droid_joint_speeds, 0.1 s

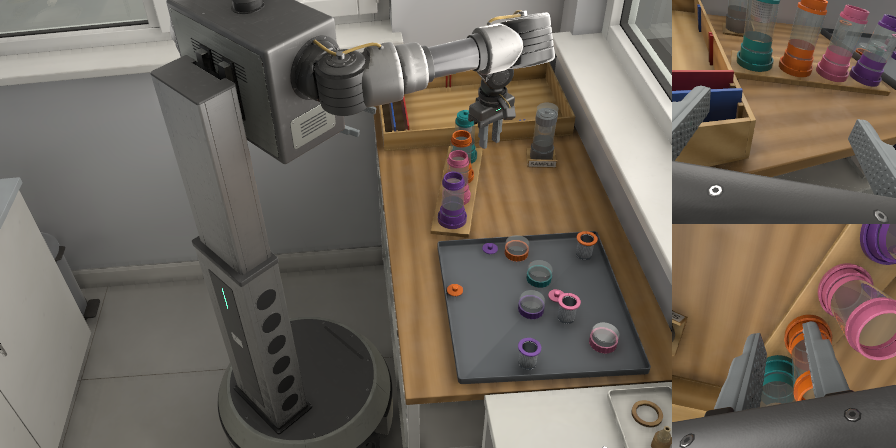R joints 93 31 -119 94 -62 1 73, 535 -262 182, 0 0 -100, -98 17 0, 31. L joints 4 31 -25 90 -42 17 16, 447 123 113, 38 -91 -17, -92 -39 0, 110. Torso joints 909. Base. Camera -691 -1180 1305, 45 59 -68, 74 -67 -9

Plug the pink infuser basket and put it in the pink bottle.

[-0.06, 0.55, -0.08, 0.27, 0.08, -0.17, -0.28, 0.72, 0.00, 0.00, 0.00, -0.01, 0.00, 0.01, 0.00, 0.00, 0.000, 0.000, 0.000, 0.00]
